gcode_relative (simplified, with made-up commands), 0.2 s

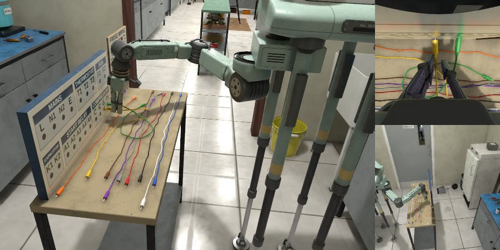R 742 -73 849, 14 0 -99, 0 -100 0, 18. Base. Camera 363 1019 1410, 6 -87 -49, -99 -10 4

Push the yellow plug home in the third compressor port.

G91 G1 X7.4 Y-0.7 Z0.0
